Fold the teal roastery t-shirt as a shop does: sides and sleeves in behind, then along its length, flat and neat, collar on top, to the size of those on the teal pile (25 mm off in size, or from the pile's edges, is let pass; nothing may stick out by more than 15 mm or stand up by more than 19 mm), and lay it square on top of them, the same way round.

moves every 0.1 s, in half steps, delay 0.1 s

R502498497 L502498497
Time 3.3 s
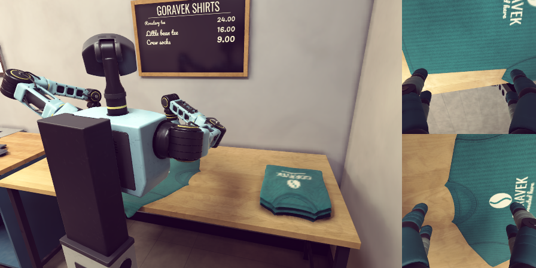C520 R463621537500600500410500545112t519434631i519566631m481566631r481434631e509587480 L368613542500600500589500455112t519566631i519434631m481434631r481566631e327534482

R505498496
R508496493e511494497
R516494488e520486497
R526490482e534482492
R539484476500502500500e549472486
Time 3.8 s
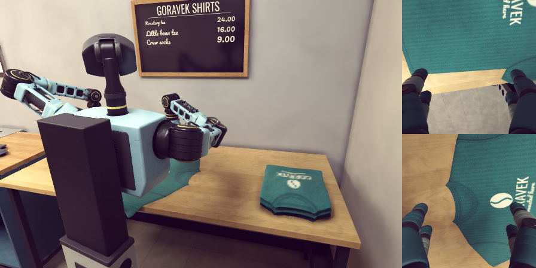C520 R464620537500600500411500545112t519434631i519566631m481566631r481434631e511586480 L368613542500600500589500455112t519566631i519434631m481434631r481566631e327534482

R551480469e562464479
R565476461500504500500e573458472
R576472453e580452462
R587468446499504502500e587446450
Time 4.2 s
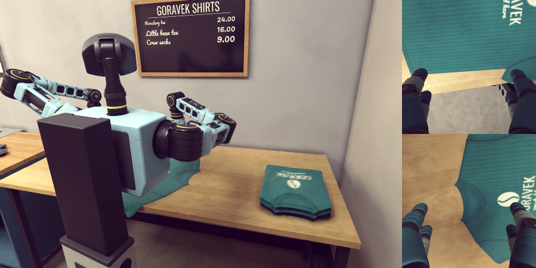C520 R471617532500600501411500546112t519434631i519566631m481566631r481434631e521581476 L368613542500600500589500455112t519566631i519434631m481434631r481566631e327534482

R597464442497504501500e586454440 L499498497
R603462438497504501500e584452430
R606460437497504501500e577462424
R606460437497506501500
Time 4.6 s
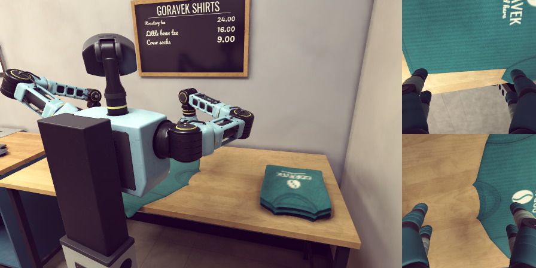C520 R487612523500600501412500548112t519434631i519566631m481566631r481434631e537573466 L368613542500600500589500455112t519566631i519434631m481434631r481566631e327534482

R607462436
R607460436498504499500e555476414
R608460437498504499500e549470408
R607460436498506499500e542474409
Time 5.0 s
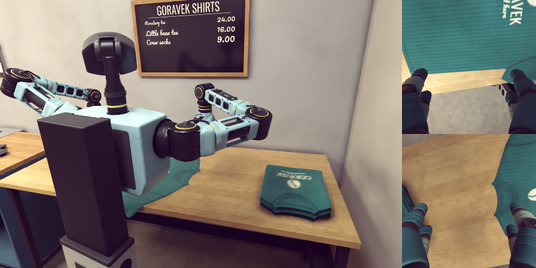C520 R505605512500600501413499550112t519434631i519566631m481566631r481434631e549569451 L368613542500600500589500455112t519566631i519434631m481434631r481566631e327533482

R606460437e534484409
R606460437498506499500
R606460437
R608460437498504499500
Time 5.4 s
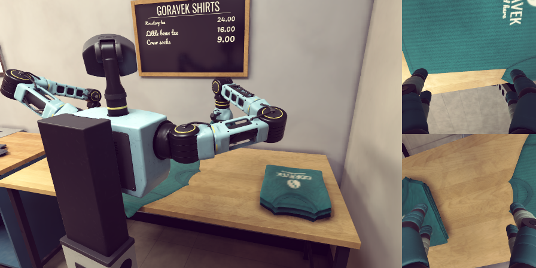C520 R523599502499600501415499553112t519434631i519566631m481566631r481434631e555565435 L368613542500600500589500455112t519566631i519434631m481434631r481566631e327535481

R607460436498504499500
R607462436498506499500
R606460437
R606460437499506497500
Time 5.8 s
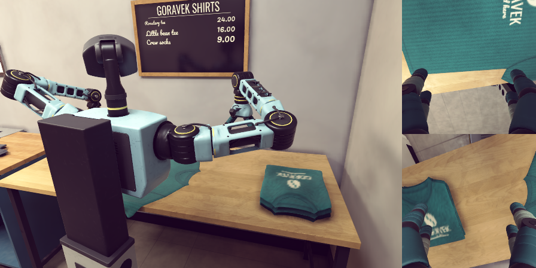C520 R542592491499600501416499555112t519434631i519566631m481566631r481434631e558565421 L368613542500600500589500455112t519566631i519434631m481434631r481566631e327535481

R606460437e499486449
R600462439499504497500e496478450
R595466441498504499500e493468455
R584468448498504499500e492466466
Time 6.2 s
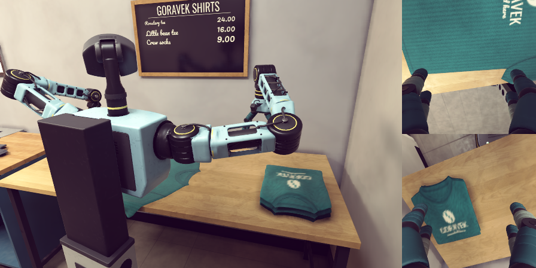C520 R560585481499600501418499557112t519434631i519566631m481566631r481434631e558564412 L368613542500600500589500455112t519566631i519434631m481434631r481566631e327534482

R575472455e492472473
R562476463499504497500e493476480
R550480468e494482485
R536484476e496488491
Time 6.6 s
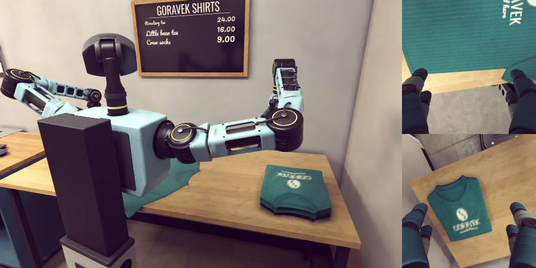C520 R572581473499600500419499558112t519434631i519566631m481566631r481434631e556559406 L368613542500600500589500455112t519566631i519434631m481434631r481566631e327534482

R525488484e497490496
R514494492e498494499
Re498496499
hold
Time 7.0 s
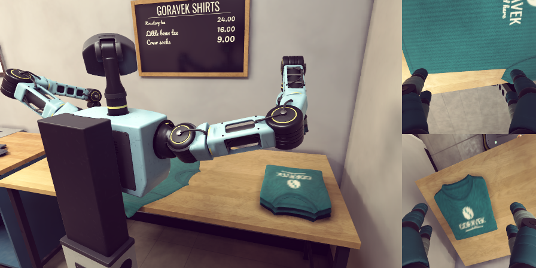C520 R579579470500600500419500559112t519434631i519566631m481566631r481434631e556557405 L368613542500600500589500455112t519566631i519434631m481434631r481566631e327534482

R499498497
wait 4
R497498496
hold
hold
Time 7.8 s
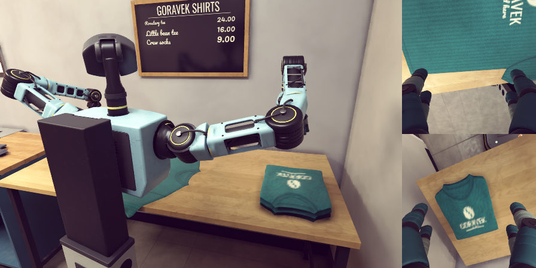C520 R579578469500600500419500559112t519434631i519566631m481566631r481434631e556557405 L368613542500600500589500455112t519566631i519434631m481434631r481566631e327534482

hold
hold
B500503501
B499512505
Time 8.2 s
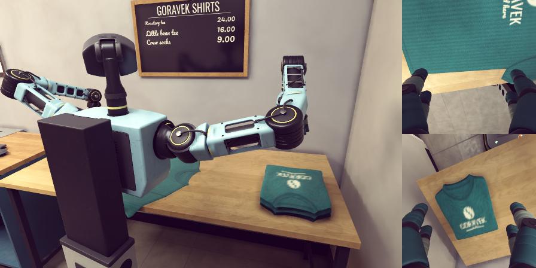C520 R579578469500600500419500559112t519434631i519566631m481566631r481434631e555557405 L368613542500600500589500455112t519566631i519434631m481434631r481566631e327534482

B498525511
B496537516
B495547521
B494555524
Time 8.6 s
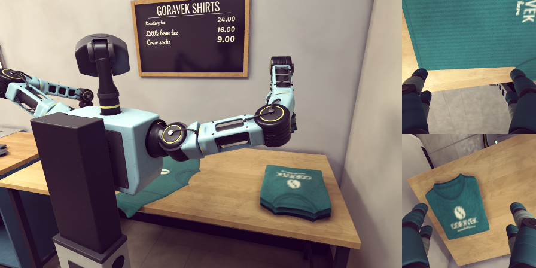C520 R567579478500600500417500557112t519434631i519566631m481566631r481434631e548557411 L354612544500600500591500458112t519566631i519434631m481434631r481566631e317534482

B493560526
B493563527
B493563527
B493560526
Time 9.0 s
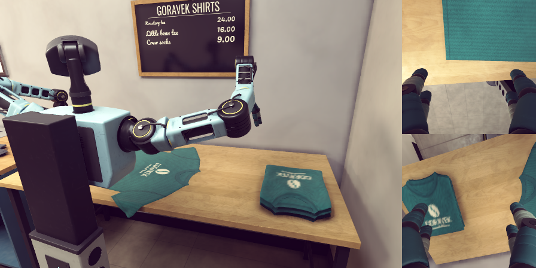C520 R538578497500600500413500550112t519434631i519566631m481566631r481434631e525557428 L321613546500600500594500466112t519566631i519434631m481434631r481566631e290534482

B494554524
B495547521
B496537516
B498525511
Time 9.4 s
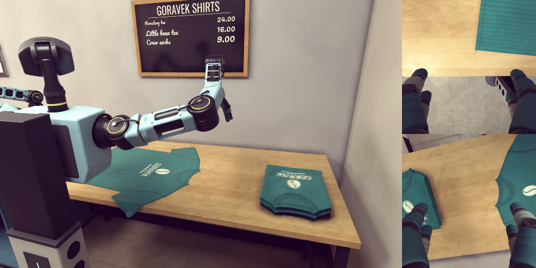C520 R511578512500600500410501544112t519434631i519566631m481566631r481434631e503557443 L291613547500600500596499472112t519566631i519434631m481434631r481566631e265534480

B499512505
hold
hold
hold
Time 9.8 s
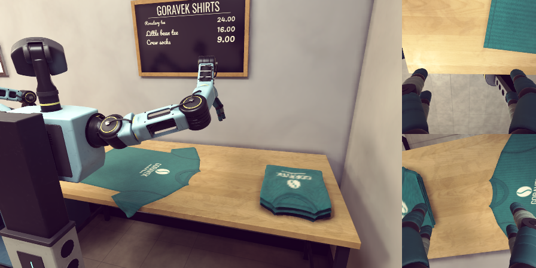C520 R507578515500600500410500543112t519434631i519566631m481566631r481434631e496557447 L286613546500600500596500473112t519566631i519434631m481434631r481566631e258534479

hold
hold
hold
hold
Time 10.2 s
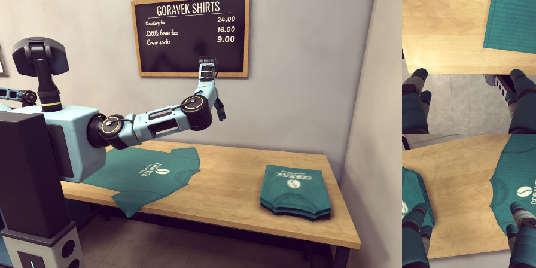C520 R507578515500600500410500543112t519434631i519566631m481566631r481434631e496557447 L286613546500600500596500473112t519566631i519434631m481434631r481566631e258534479

hold
R499502497500498500500t500508500i500492500m500492500r500508500 L501500498500498500500t500492500i500508500m500508500r500492500
R495504497500496500500t500512500i500488500m500488500r500512500 L502502501t500488500i500512500m500512500r500488500
R490510497500492500500t500511500i500489500m500489500r500511500 L503506502500494500500t500489500i500512500m500512500r500488500
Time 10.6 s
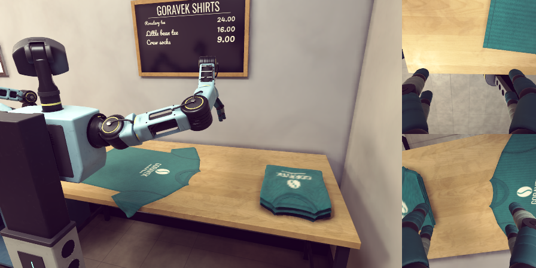C520 R507579515500600500409500542107t519439632i519562632m481562632r481438632e496557447 L287613546500600500596500474107t519561631i519438631m481438631r481562631e258534479

R488516498500490500500t500511499i500489499m500489499r500511499 L507508504500490500500t500489500i500511500m500511500r500489500
R485524498500484500500t500511500i500489500m500489500r500511500 L510512506500486500500t500489500i500511500m500511500r500489500
R480530498500482500500t500511500i500489500m500489500r500511500 L514516508500482500500t500489500i500511500m500511500r500489500
R476538498500476500500t500512500i500488500m500488500r500512500 L517520511500478500500t500489500i500511500m500511500r500489500
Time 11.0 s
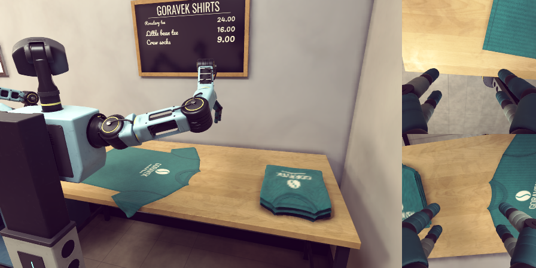C520 R505582515500600500407500536078t519454631i519548631m481548631r481452631e497558446 L288614547500600499598500480079t519547631i519452631m481452631r481548631e258534481

R471544498500472500500t500512500i500489500m500489500r500511500 L520524513500474500500t500489500i500511500m500511500r500489500
R469550499500468500500t500505500i500490500m500490500r500510500 L523528517501472498500t500499500i500506500m500506500r500494500
R464554498502464501500t500504500i500495500m500495500r500505500 L526530519503468499500t500492499i500512499m500512499r500488499
R463558497501462503500t500501500i500499500m500499500r500501500 L528532520503466499500t500496500i500504500m500504500r500496500
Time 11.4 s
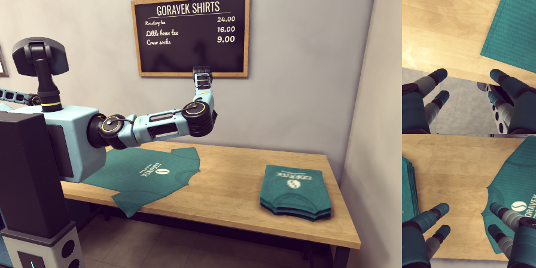C520 R501589515501600500402501522056t519465631i519537631m481537631r481463631e497561444 L291618550500600499600500493059t519537631i519462631m481462631r481538631e258536487

R461560497501460503500t500507499i500492499m500492499r500508499 L528532520502464501500t500494499i500509499m500509499r500491499
R461562497499460502500t500501500i500499500m500499500r500501500 L528532520500464500500t500499500i500499500m500499500r500501500
R461562497500460500500t500506499i500490498m500490498r500510498 L528532520501466498500t500501500i500499500m500499500r500501500
R462562499500460500500t500498500i500501500m500501500r500499500 L529532518501466498500
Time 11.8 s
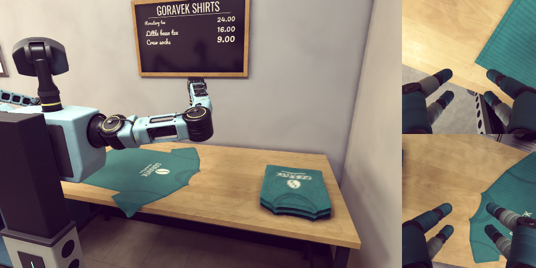C520 R493601515500600500400500496047t519469631i519532631m481532631r481468631e497565441 L297624554500600499599501517047t519532631i519469631m481469631r481531631e258538495

R462560499502460501500i500502500m500502500r500498500 L528532520503464499500t500501500
R461560497501460503500 L531532519502464501500
R461560497501460503500 L530532521502464501500
R463560497500460500500 L530532521501466498500
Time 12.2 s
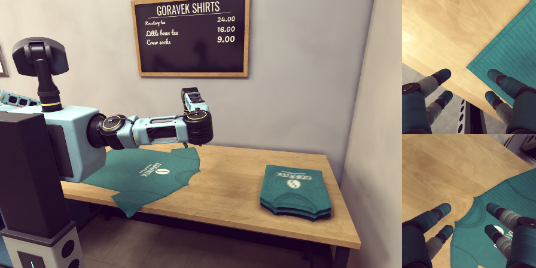C520 R487610515500600500403500474048t519468631i519532631m481532631r481468631e498567440 L301630557500600499594501535050t519533631i519467631m481467631r481533631e259542502

R463562497500460500500 L528532520501466498500
R460562498500462500500 L528532520501464498500
R460562498502462501500 L528532520503464499500
R460560498502460501500 L530532521503464499500
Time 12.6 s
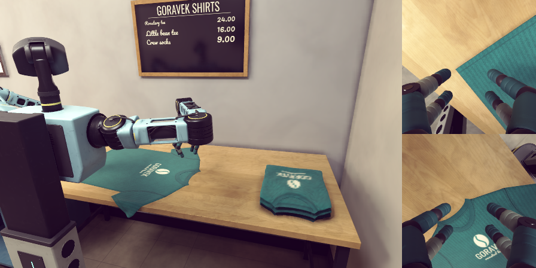C520 R480623515501600499414500450049t519467631i519533631m481533631r481467631e498568440 L307636561500600499583501556050t519533631i519467631m481467631r481533631e262544511

R463562497502460501500 L530532521501466498500
R463560497501460503500e499498518 L530532521501466498500
R463560497501460503500e499498522 L528532520501464498500
R461560497502460501500e499498527 L529532518503464499500
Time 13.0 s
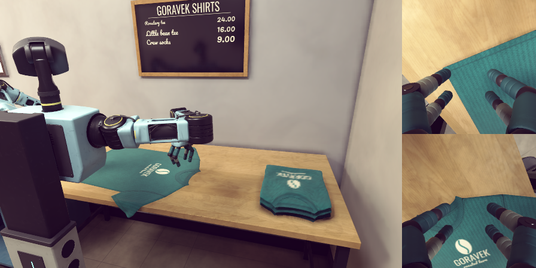C520 R473634515500600500428500430049t519467631i519533631m481533631r481467631e498569443 L312642566500600499569501572050t519533631i519467631m481467631r481533631e268543519

R461560497500462500500e501500528 L529532518503466499500
R465554497500464500500e500500530 L527528517503468499500
R467550498500468500500 L523526517501470498500
R473542499502472501500 L520522513501474498500
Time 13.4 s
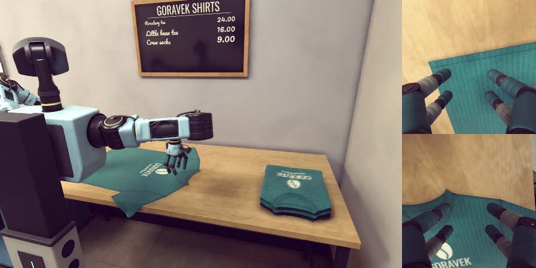C520 R467644515500600499446499416049t519467631i519533631m481533631r481467631e498569448 L317648569500600500552500585050t519533631i519467631m481467631r481533631e275544526

R476538498502476501500 L517520511500478500500
R480530498502480501500e500510516 L513516510500484500500
R483524497502484501500e499510513 L512512507500486500500
R488516498500490500500 L507508504
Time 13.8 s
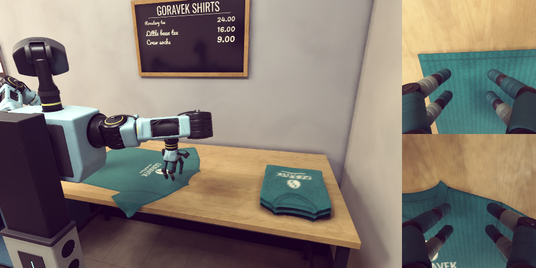C520 R463651515500600500459500409049t519467631i519533631m481533631r481467631e498569452 L320651571500600499541501591050t519533631i519467631m481467631r481533631e280545530

R492510498500494500500 L504504500503494499500
hold
hold
L498500499500500500500
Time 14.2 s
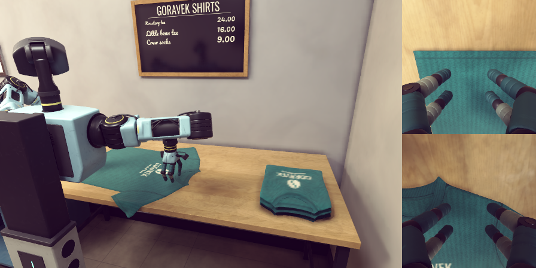C520 R462652515500600500462500407049t519467631i519533631m481533631r481467631e498570453 L321652572500600500538500593050t519533631i519467631m481467631r481533631e281545531

hold
hold
R497504498 L499504497
R494510499 L499510497
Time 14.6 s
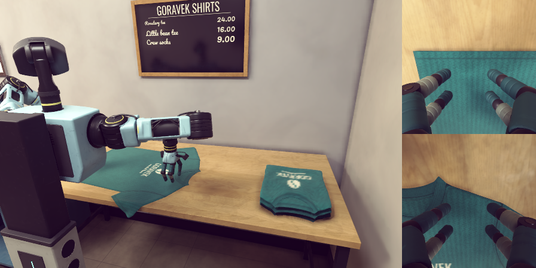C520 R462652515500600500462500407049t519467631i519533631m481533631r481467631e498570453 L321652572500600500538500593050t519533631i519467631m481467631r481533631e282545531

R491522500 L499522497
R490532501 L497532498
R487538502 L497538498
R485538503 L497538498500498500500
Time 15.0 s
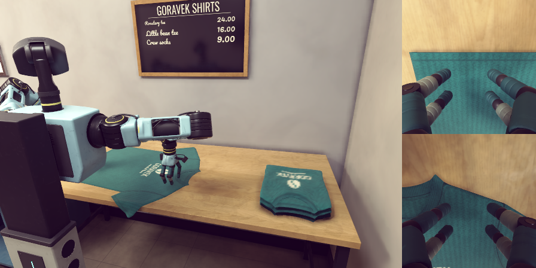C520 R460657515500600500462500407049t519467631i519533631m481533631r481467631e497571455 L321656572500600500538500593050t519533631i519467631m481467631r481533631e283547532

R485538503 L497538498
R486536501 L497538498
R488530500 L497532498
R491522500 L499522497
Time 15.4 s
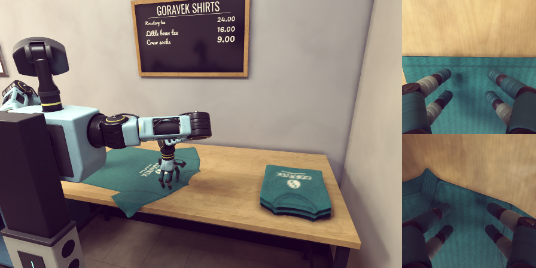C520 R458663516500600499462500407049t519467631i519533631m481533631r481467631e496573460 L320663572500600500537500593050t519533631i519467631m481467631r481533631e285551535

R494512499502498501500 L499510497
L499504497
hold
hold
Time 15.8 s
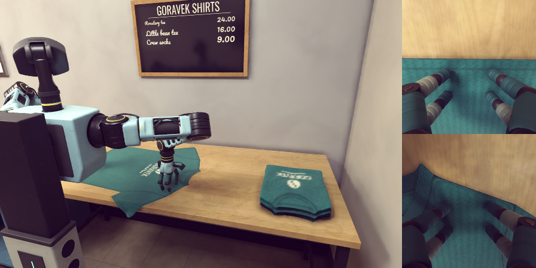C520 R457666516500600500463500407049t519467631i519533631m481533631r481467631e496574462 L320666572500600500537500593050t519533631i519467631m481467631r481533631e286552536

hold
hold
hold
L499498497
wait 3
R501502498 L499502497
L499504497
L499506497
R498500499 L499506497
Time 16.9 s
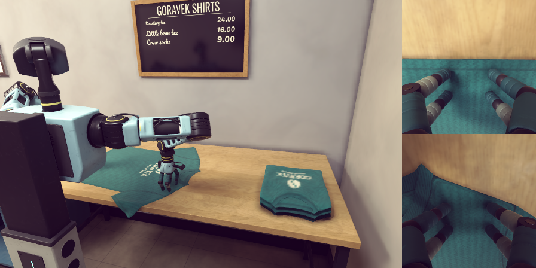C520 R457666516500600500463500407049t519467631i519533631m481533631r481467631e496574462 L320666572500600500537500593050t519533631i519467631m481467631r481533631e286552536

R498502499 L499506497
L498506499
L500506500
L499506497
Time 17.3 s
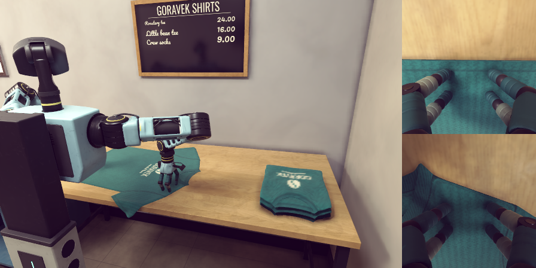C520 R457666516500600500463500407049t519467631i519533631m481533631r481467631e496574462 L320667572500600500537500593050t519533631i519467631m481467631r481533631e286553536

R498502499 L499506497
hold
hold
hold
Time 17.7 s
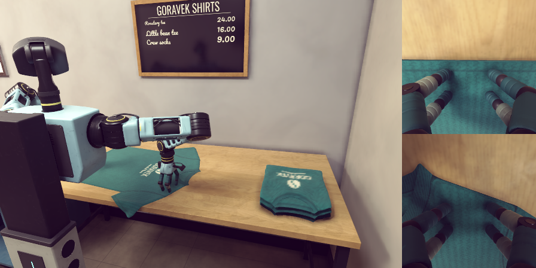C520 R457667516500600500463500407049t519467631i519533631m481533631r481467631e496574462 L320667572500600500537500593050t519533631i519467631m481467631r481533631e286553537

hold
R499502497
hold
R500502500
R500502500 Lr500501500
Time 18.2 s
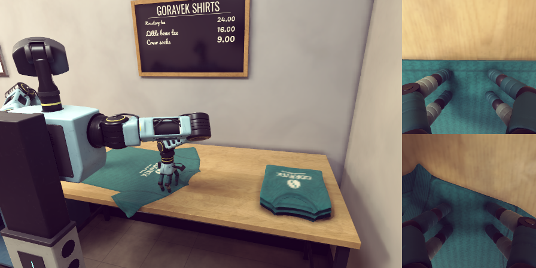C520 R457667516500600500463500407049t519467631i519533631m481533631r481467631e496574462 L320667572500600500537500593050t519533631i519467631m481467631r481533631e286553537

Lt500500501
R498504499
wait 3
Rt500499501
hold
Rm500501501r500499501 Lr500501501
hold
Lm500501501
Rr500499500 Lt500500499i500501500
Rt500501500i500499500m500499500r500501500 Lt500499499m500501500r500499500
Rt500506499i500491499m500491498r500509498 Lt500493498i500510498m500510498r500490498
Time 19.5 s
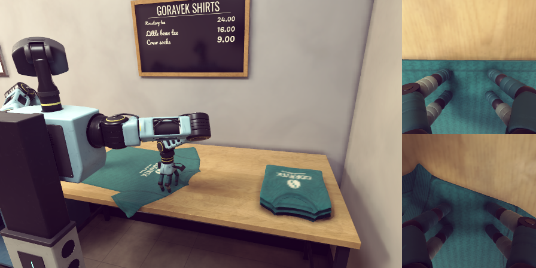C520 R457667516500600500463500407049t519467631i519533631m481533631r481467631e496574462 L320667572500600500537500593050t519533631i519467631m481467631r481533631e286553537

Rt500511497i500484497m500483496r500517496 Lt500487498i500518497m500518496r500481496
Rt500513497i500481496m500480495r500520495 Lt500484497i500523494m500524494r500476493
R499502497i500487497m500487497r500513497 Li500516496m500517496r500483496
Rt500505500i500495500m500495500r500505500 Lt500494500i500507499m500507499r500492499
